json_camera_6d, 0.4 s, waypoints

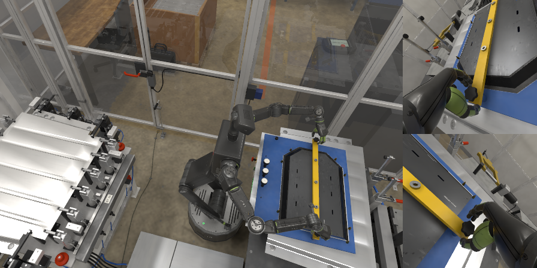R 677 575 1602, -5 63 77, 100 9 -1, 52, tips 15 13 125, 24 80 125, 6 81 125, -10 41 66, -21 39 60. L 844 38 2035, -4 62 79, -41 -73 55, 55, tips 15 -12 124, 24 -82 125, 6 -82 125, -10 -40 66, -21 -39 59. Base. Camera 1865, 3 -62 -78
{"right": {"position": [0.677, 0.575, 1.602], "rotation": [0.079, -0.770, 0.633, 0.996, 0.094, -0.009], "gripper": 0.052, "thumb": [0.015, 0.013, 0.125], "index": [0.024, 0.080, 0.125], "middle": [0.006, 0.081, 0.125], "ring": [-0.010, 0.041, 0.066], "little": [-0.021, 0.039, 0.060]}, "left": {"position": [0.844, 0.038, 2.035], "rotation": [-0.910, 0.303, -0.282, -0.412, -0.726, 0.551], "gripper": 0.055, "thumb": [0.015, -0.012, 0.124], "index": [0.024, -0.082, 0.125], "middle": [0.006, -0.082, 0.125], "ring": [-0.010, -0.040, 0.066], "little": [-0.021, -0.039, 0.059]}, "base": [0.000, 0.000, 0.000]}

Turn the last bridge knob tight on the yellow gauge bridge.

{"right": {"position": [0.679, 0.574, 1.603], "rotation": [-0.566, -0.657, 0.498, 0.823, -0.418, 0.385], "gripper": 0.037, "thumb": [0.015, 0.020, 0.125], "index": [0.024, 0.072, 0.125], "middle": [0.006, 0.072, 0.125], "ring": [-0.010, 0.041, 0.066], "little": [-0.021, 0.039, 0.060]}, "left": {"position": [0.845, 0.038, 2.036], "rotation": [-0.908, 0.307, -0.285, -0.417, -0.726, 0.546], "gripper": 0.055, "thumb": [0.016, -0.011, 0.124], "index": [0.024, -0.082, 0.125], "middle": [0.006, -0.082, 0.125], "ring": [-0.010, -0.040, 0.066], "little": [-0.021, -0.039, 0.059]}, "base": [0.000, 0.000, 0.000]}
